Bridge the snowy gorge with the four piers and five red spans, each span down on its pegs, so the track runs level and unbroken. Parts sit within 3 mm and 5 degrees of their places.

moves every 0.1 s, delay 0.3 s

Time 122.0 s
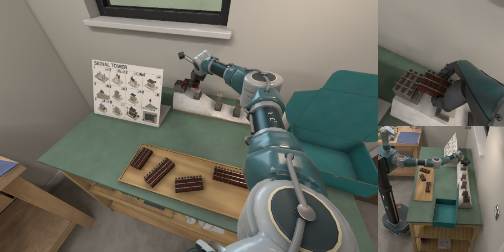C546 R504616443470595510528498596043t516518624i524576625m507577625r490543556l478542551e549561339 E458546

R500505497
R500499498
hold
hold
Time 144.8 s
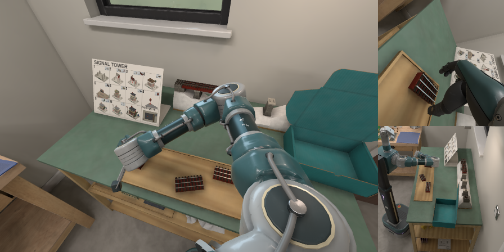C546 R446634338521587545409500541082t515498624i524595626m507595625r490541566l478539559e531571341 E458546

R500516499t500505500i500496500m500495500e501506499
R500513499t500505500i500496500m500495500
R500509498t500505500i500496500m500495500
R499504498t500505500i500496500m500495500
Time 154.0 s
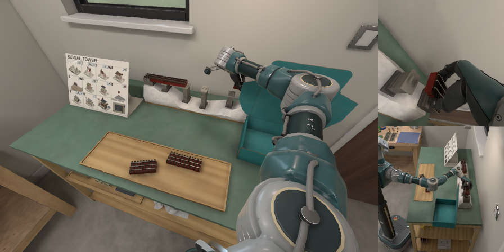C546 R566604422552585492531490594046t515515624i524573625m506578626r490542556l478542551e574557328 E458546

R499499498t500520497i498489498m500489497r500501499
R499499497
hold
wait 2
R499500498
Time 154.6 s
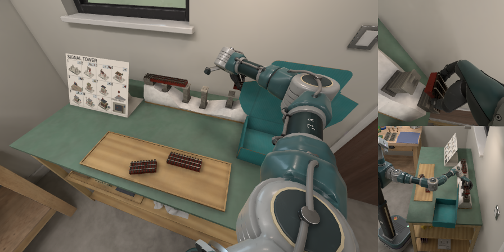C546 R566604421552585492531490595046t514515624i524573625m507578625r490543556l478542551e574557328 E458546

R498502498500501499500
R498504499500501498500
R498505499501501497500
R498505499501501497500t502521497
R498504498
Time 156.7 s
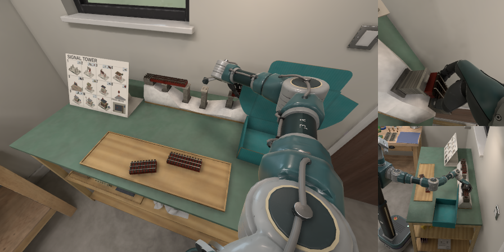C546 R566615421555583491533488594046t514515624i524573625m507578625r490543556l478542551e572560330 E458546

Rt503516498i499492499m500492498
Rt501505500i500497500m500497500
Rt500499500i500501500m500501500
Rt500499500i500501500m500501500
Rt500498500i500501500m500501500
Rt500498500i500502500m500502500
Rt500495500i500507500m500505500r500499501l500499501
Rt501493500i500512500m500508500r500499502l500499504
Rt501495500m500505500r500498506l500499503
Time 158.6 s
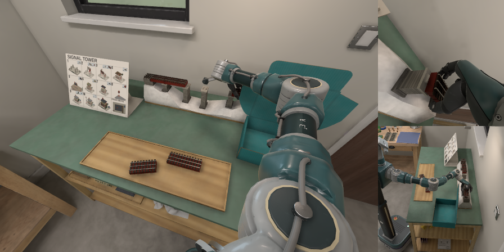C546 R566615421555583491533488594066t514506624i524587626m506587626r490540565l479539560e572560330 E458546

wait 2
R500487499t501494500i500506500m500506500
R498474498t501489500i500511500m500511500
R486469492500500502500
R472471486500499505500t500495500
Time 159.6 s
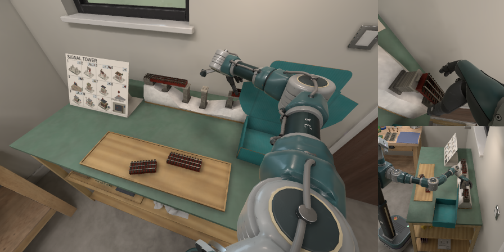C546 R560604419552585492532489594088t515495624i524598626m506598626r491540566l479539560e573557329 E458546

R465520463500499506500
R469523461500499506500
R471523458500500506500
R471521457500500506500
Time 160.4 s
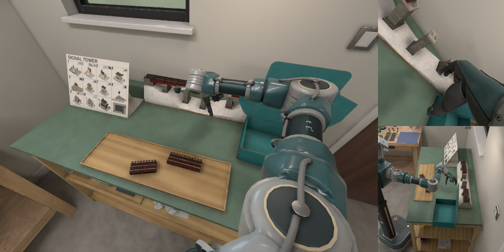C546 R527616390536593495531493595088t515495624i524598626m506598626r491540566l479539560e575560328 E458546

R473508452500500505500
R473508451499500505500
R473508452499499505500
R473509452499499505500
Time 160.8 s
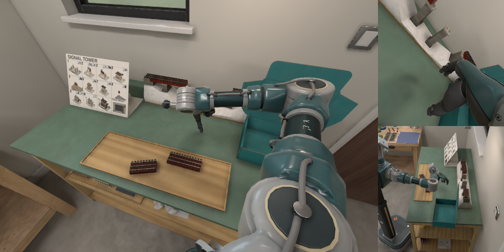C546 R515622370528596496530496595088t515495624i524598626m506598626r491540566l479539560e574560329 E458546

R475512454500499505500
R477514458500500504500e475511510
R483515468499500503500e480508508
R489514480
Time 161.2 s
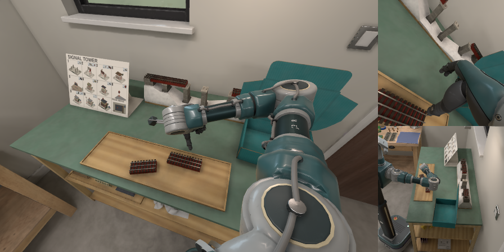C546 R503626349521598495530498596088t515495624i524598626m506598626r491540566l479539560e567563333 E458546

R496509491
R499503496500500500500
hold
hold
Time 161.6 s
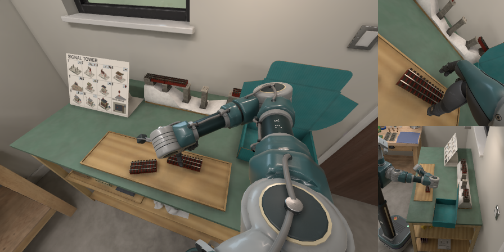C546 R496632335517598495529500596088t515495624i524598626m506598626r491540566l479539560e558567336 E458546

hold
hold
R500499500
R500500500
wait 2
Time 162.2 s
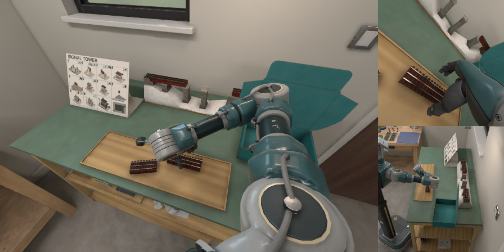C546 R496633335517598495529500596088t515495624i524598626m506598626r491540566l479539560e557568336 E458546

R499499499
hold
R500502499t500505500i500496500m500496500
R500507500
R499513501500499500500t500504500i500497500m500496500
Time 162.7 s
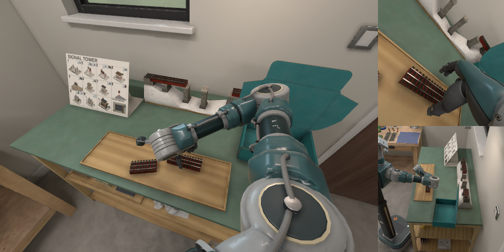C546 R495633335517598495529500596088t515495624i524598626m506598626r491540566l479539560e557568336 E458546

R498518502t500504500i500497500m500496500
R499520501t500504500i500497500m500496500
R499519500t500504500i500497500m500495500
R500516499t500504500i500497500m500495500
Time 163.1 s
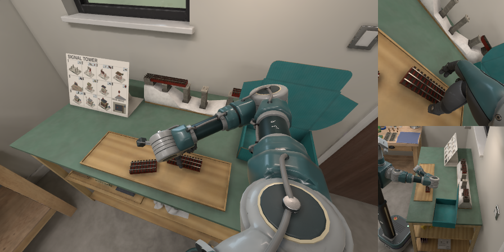C546 R495636336517598495529500596079t515500625i524594626m506594626r491540566l479539560e557569336 E458546

R500513499t500504500i500497500m500495500
R500508498t500504500i500497500m500495500
Rt500504500i500497500m500495500
R500500499t500504500i500497500m500495500
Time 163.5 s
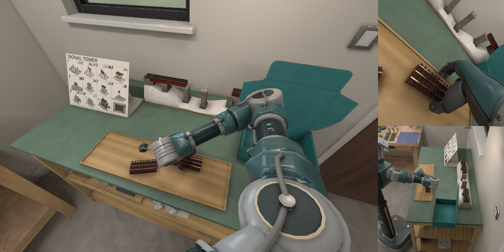C546 R495644336517598495528500596070t515505625i524591626m506588626r491540566l479539560e556572336 E458546

Rt500504500i500497500m500495500
Rt500504500i500496500m500494500
Rt500504500i500496500m500494500
Rt500504500i500496500m500494500
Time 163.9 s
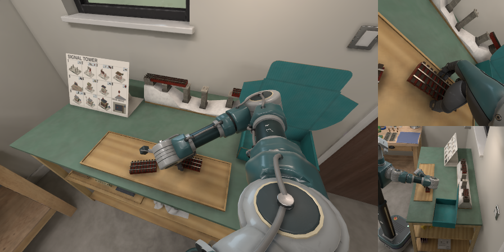C546 R495646336517598495528500596060t515510625i524587626m506582626r491540566l479539560e556573336 E458546

Rt500499500i500496500m500499500
Ri500495500
Ri500495500
Ri500495500
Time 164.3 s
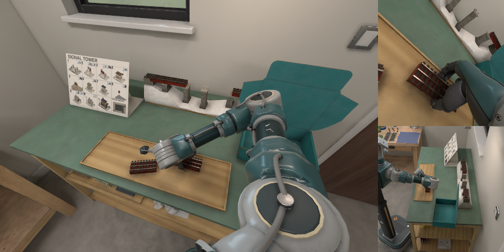C546 R495646336517598495528500596051t515513625i524582626m506576626r491540566l479539560e556573336 E458546

Ri500494500
Rt500501500i500499500m500498500
Rt500509499i500497499m500495498l500500499
Rt501518498i499494499m500492498r500500497l501500497
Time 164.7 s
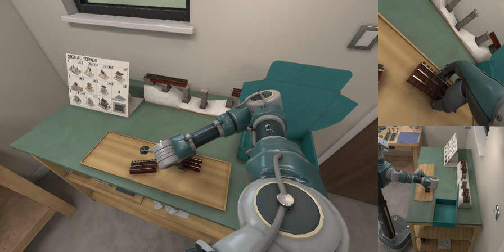C546 R495646336517598495528500596050t515511625i524576626m506576626r491540566l479539560e556573336 E458546

Rt501522497i499490498m500490497
Rr500500497l501500497
R500492498t501520497i499487498m500488497r499500497l500500498
R500480498l500500498
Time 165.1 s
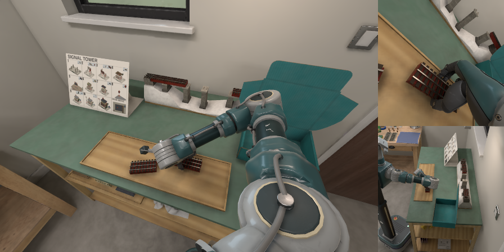C546 R495646336517598495528500596046t515514624i524574625m506574625r491540565l479539559e556573336 E458546

R503472508i499488498r500500497l500500498
R508469524e520479496
R513470538r500501497l500501498e526476493
R516473544
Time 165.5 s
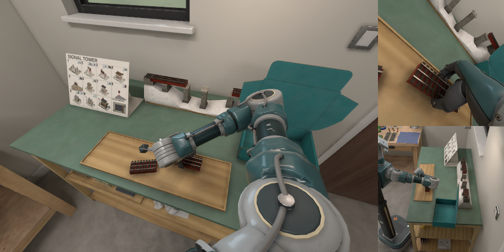C546 R495643336517598495528500596044t515515624i524573626m506573625r490540561l479539555e556572336 E458546

R517476546501500500500
R516477547r500501498l500501498
R516477547
R517478547
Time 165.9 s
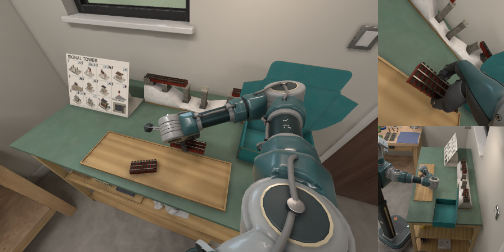C546 R500631351517598495528500596044t515515624i524573626m506573625r490541558l478540553e566564333 E458546

R520478546501501501500m500490497r499502499
R522477545
R524478544
R525480544
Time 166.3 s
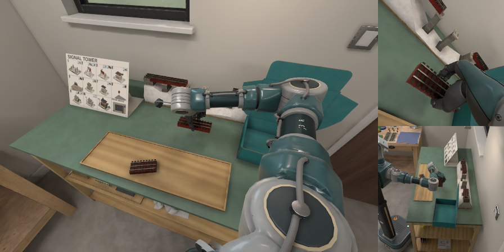C546 R507621373517598495528500596044t515515624i524573626m506573625r490542556l478541551e572560330 E458546

R527481544
R527481543e499495501
R528482543502501500500e496494504
R528483543
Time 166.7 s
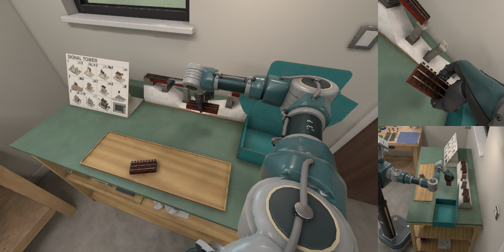C546 R517613393516599495529500596044t515515624i524573626m507573625r490543556l478541551e575558328 E458546

R527486543
R526489543501500501500t502521496
R522496536
R515506523
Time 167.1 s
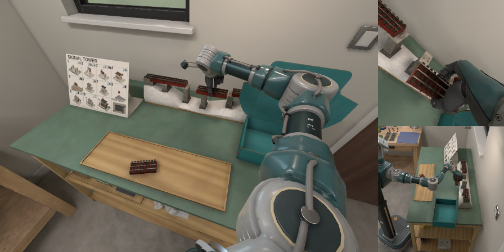C546 R530605413516599496530499595044t515515624i524573626m507573625r490543556l478541551e573556329 E458546

R507508511
R502504503
hold
hold
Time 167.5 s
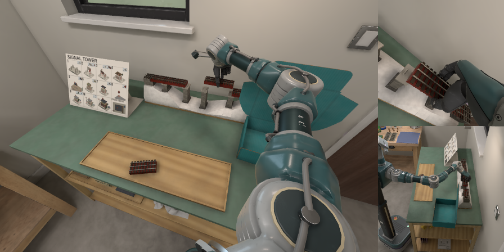C546 R539604428515599496530500595043t516515624i524573626m507573625r490543556l478541551e567557333 E458546

hold
hold
R499499497
hold
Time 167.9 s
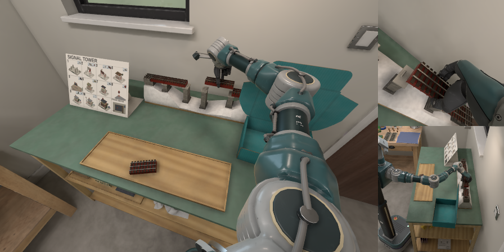C546 R540605430515599497530499595043t516515624i524573626m507573625r490543556l478541551e566557333 E458546

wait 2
R500500498
R499502499502501499500
R499503499
R498504499502500499500
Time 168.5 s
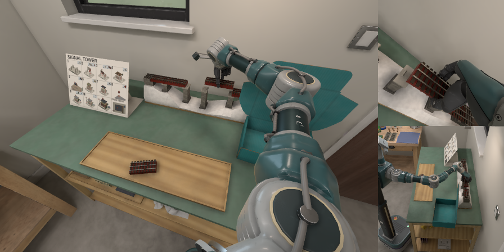C546 R540606429515599497530499595043t516515624i524573626m507573625r490543556l478541551e566557333 E458546

R498504499502500499500
R499504499
R500504498
R500505498
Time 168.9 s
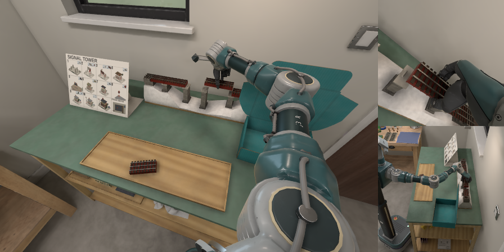C546 R539607430516599499531496595043t516515624i524573626m507573625r490543556l478541551e566558333 E458546

R501504498
R501504498
R501504498
R501505498
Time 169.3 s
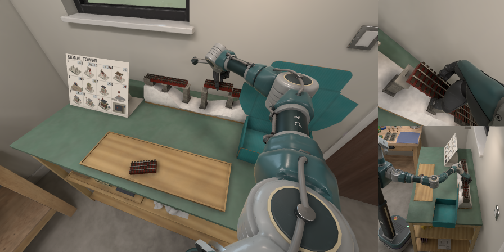C546 R539610430517599500531495595043t516515624i524573626m507573625r490543556l478541551e566559333 E458546

R501505498
R500504498t503521496m499490497
R500504498
R500504498
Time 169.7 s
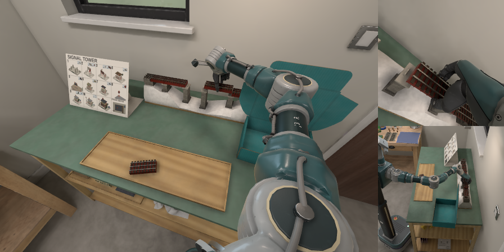C546 R540612430517599500531495595043t516515624i524573626m507573625r490543556l478541551e566559333 E458546

R500504498
R500503498
hold
hold
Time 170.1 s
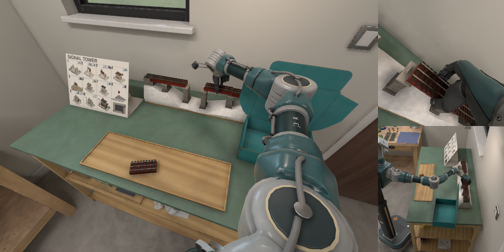C546 R540615430517599500531495595043t517515624i524573626m506573625r490543556l478541551e566560333 E458546

R500500498t501517498i499491498m500492498
Rt500506499i499496499m500497499
Rt500499500i500501500m500501500
Rt500499500i500501500m500501500
R500499498t500499500i500502500m500502500
Rt500498500i500502500m500502500
Rt500495500i500506500m500506500r500499501l500500501
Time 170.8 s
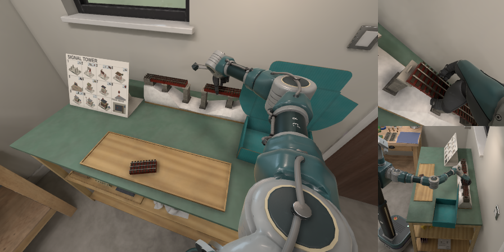C546 R540616430517599500531495595047t516513624i524575626m506574625r490543556l478541551e566560333 E458546

Rt500491500i500512500m500511500r500498504l500500503
Rt499492500i500512500m500512500l500499503
Rt499496500r500499506l501498505
Rl501499503
Rr500500502l500501503
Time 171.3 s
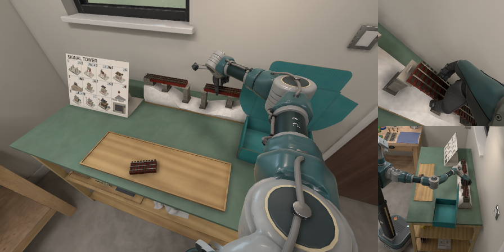C546 R540616430517599500531495595059t516508624i524582626m506582625r490542557l478541552e566560333 E458546

Rr500500502l500500502
Rr500500502
hold
Rr500500502l501500501
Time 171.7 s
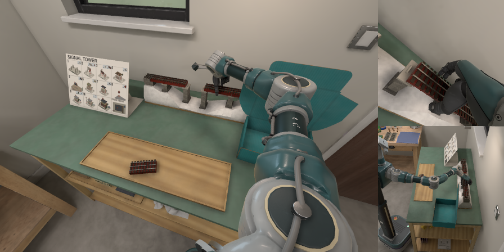C546 R540616430517599500531495595071t515504624i524589626m506589625r490541563l478540557e566560333 E458546

hold
R500498498t500499500i500502500m500502500r500499501l501500501
R500488498t500493500i500507500m500508500
R499477497t500492500i500508500m500508500
R493469487501499501500m500506500
R486468476e513490494
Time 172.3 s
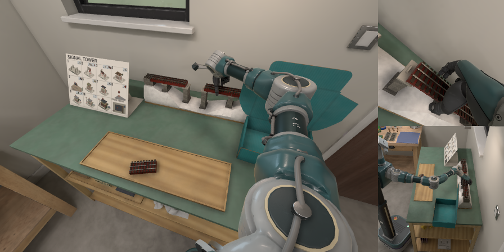C546 R540615430517599500531495595073t515503624i524591626m506591625r490540566l479540559e566560333 E458546

R479478465500497502500
R473491457500496503500
R471501453500495504500
R471505453500495504500
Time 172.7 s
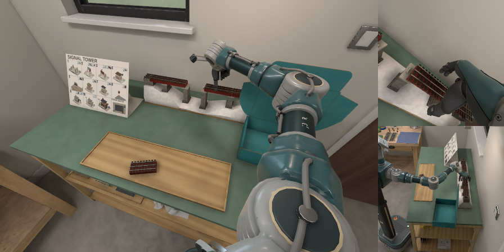C546 R536604424515599501530494595088t515496624i524598626m506598625r490540566l479540559e570557331 E458546

R471507453500495504500
R470508453500495505500
R470510454499495505500
R469511454499495504500
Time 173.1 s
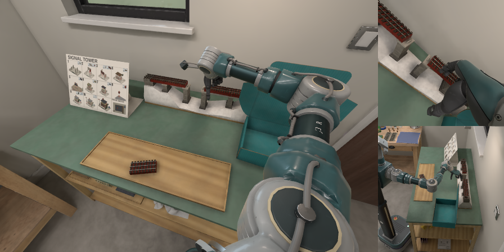C546 R523604404510599503523495597088t515495624i524598626m506598625r490540566l479540559e578557326 E458546

R469512455499495504500
R469512456500495504500
R468514457500495504500
R467516459499495504500
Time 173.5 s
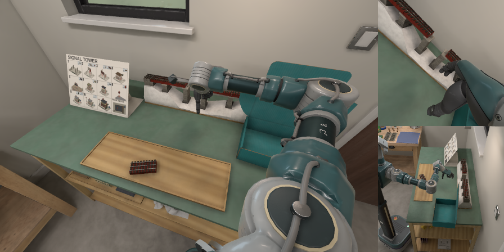C546 R510609385503600503516496599088t515495624i524598626m506598625r490540566l479540559e581557324 E458546

R465516460499495504500e484503512
R463513462499495504500e478502514
R461510463499495504500
R461510463499495503500
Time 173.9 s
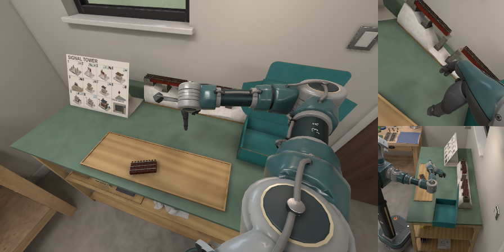C546 R496615367497600503509497600088t515495624i524598626m506598625r490540566l479540559e578559326 E458546

R460509464500495503500
R459508465499495504500
R459509465499496504500e461510514
R460511465499496504500e459510512
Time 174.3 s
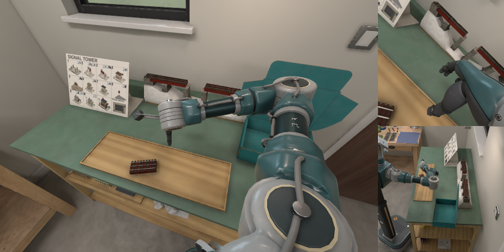C546 R479619351492600502501498600088t515495624i524598626m506598625r490540566l479540559e567561333 E458546

R462514467499495504500
R466519470499496503500
R476521479500497502500
R487519488500498502500
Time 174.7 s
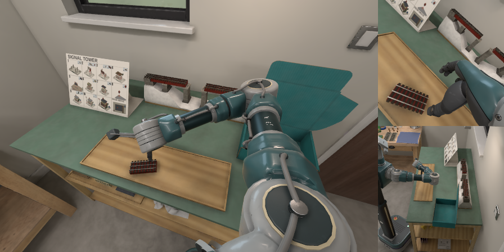C546 R461624336486599500495500600088t515495624i524598626m506598625r490540566l479540559e549566339 E458546

R496512495
hold
hold
hold
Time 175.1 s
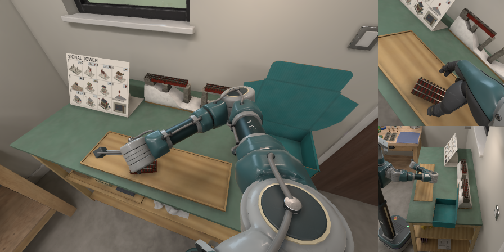C546 R453632329483598498491500600088t515495624i524598626m506598625r490540566l479540559e538573340 E458546

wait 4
R500505500t500506500i500496500m500495500
R499511501
R499516502500499500500t500506500i500496500m500495500
R499518502t500506500i500496500m500495500e501504499
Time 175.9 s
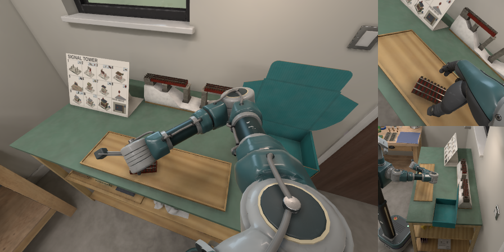C546 R452633329482598498491500600088t515495624i524598626m506598625r490540566l479540559e537573340 E458546

R500520501t500506500i500496500m500495500
R500519499t500506500i500496500m500495500
R500515498t500505500i500496500m500495500
R500510499t500505500i500496500m500495500
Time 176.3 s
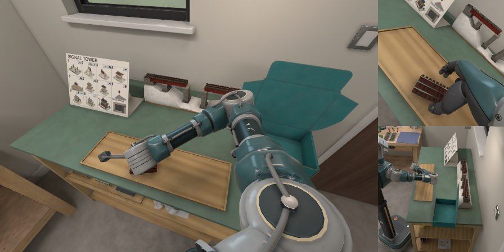C546 R452639330483598498490500599074t515503624i524592626m506592625r490540566l479540559e538576340 E458546

R500505498t500505500i500496500m500495500
Rt500504500i500496500m500495500
Rt500504500i500496500m500495500
Rt500504500i500495500m500495500
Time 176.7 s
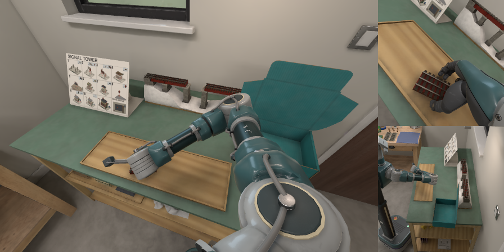C546 R452646330482598498490500599061t515510624i524587626m506585625r490540566l479540559e537579339 E458546

Rt500504500i500495500m500495500
R500500499t500499500i500495500m500495500
Rt500503500i500499500m500498500
Rt500513499i499496500m500496499r500501498l500500498
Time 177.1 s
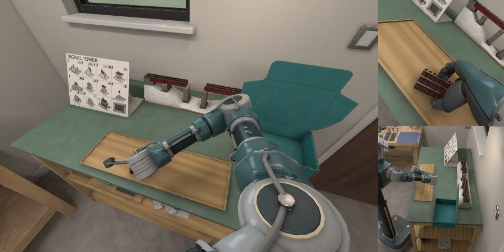C546 R452646330482598498490500599051t515515624i524582626m506579625r490540566l479540559e537579339 E458546

Rt501521497i499493499m500493498r500500497
Rt501520496i499492498m500492497r500500497l501500497
Rt501520496i499488498m500488497r500500497
Rr500500497l501501498
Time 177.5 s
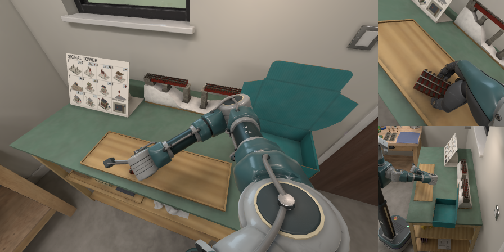C546 R452646330482598498490500599046t515517624i524580626m506577626r490540565l479540558e537579339 E458546

Rr500500497l500500498
Rr500500497l500500498
R500497499
R500487499r500501497l500501498
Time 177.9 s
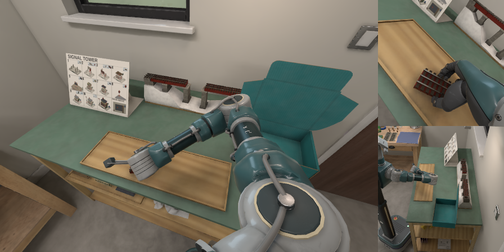C546 R452647330482598498490500599044t515518624i524578625m507576625r490540561l479540555e537579339 E458546

R501477501
R507471513500502500500e514481503
R514470529501504500500r500501499l500501498e523478501
R518473538501505500500e529479499
